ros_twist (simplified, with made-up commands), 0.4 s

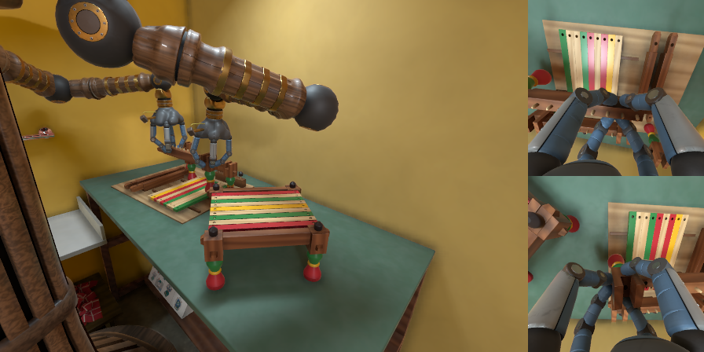R 531 -196 191, 2 10 -99, 87 48 7, 30, tips 0 -19 171, 33 -8 176, -9 31 175, -14 -5 169. L 604 43 202, -1 -5 -100, -54 84 -4, 23, tips 0 22 176, 17 8 174, -5 -20 176, -19 -9 174. Base. Camera -311 -667 517, 89 27 -37, 31 -95 3

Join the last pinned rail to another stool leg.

right_twist: {linear: {x: 0.007, y: 0.004, z: -0.002}, angular: {x: 0.03, y: 0.00, z: 0.13}}
right_gripper: {position: 0.016}
right_thumb: {thumb_x: 0.000, thumb_y: 0.000, thumb_z: 0.002}
right_index: {index_x: -0.001, index_y: 0.000, index_z: -0.003}
right_middle: {middle_x: 0.003, middle_y: 0.001, middle_z: -0.003}
right_ring: {ring_x: -0.003, ring_y: 0.003, ring_z: 0.001}
left_twist: {linear: {x: -0.001, y: -0.007, z: 0.000}, angular: {x: 0.00, y: 0.00, z: 0.00}}
left_gripper: {position: 0.008}
left_thumb: {thumb_x: 0.000, thumb_y: 0.000, thumb_z: 0.000}
left_index: {index_x: 0.000, index_y: -0.003, index_z: 0.002}
left_middle: {middle_x: 0.000, middle_y: 0.000, middle_z: 0.000}
left_ring: {ring_x: 0.000, ring_y: 0.005, ring_z: 0.000}
cmd_vel: {linear: {x: 0.000, y: 0.000}, angular: {z: 0.000}}
